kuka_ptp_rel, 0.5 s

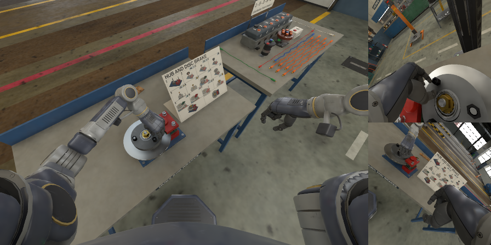R joints 96 86 -89 113 106 -60 -33, 383 -311 310, 0 0 -100, 71 71 0, 16, tips 15 25 124, 15 69 125, 6 44 74, -10 40 66, -22 39 59. L joints 40 47 -71 74 81 -95 -94, 429 133 133, 0 0 -100, 51 86 0, 12, tips 15 -28 124, 15 -66 126, 7 -44 74, -10 -40 66, -21 -39 60. Torso joints 729. Base. Head 0 57. Camera 106 -2 756, 54 0 -84, 0 -100 0

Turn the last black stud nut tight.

R: PTP_REL {A1 -0.52, A2 -0.09, A3 -0.09, A4 -0.71, A5 0.06, A6 -0.08, A7 -0.19}
R: GRIP(16.3)
L: PTP_REL {A1 2.11, A2 -1.93, A3 -2.02, A4 4.36, A5 -1.00, A6 0.32, A7 2.56}
L: GRIP(11.6)
L: SET_thumb({thumb_x 0.1, thumb_y 1.0, thumb_z -0.6})
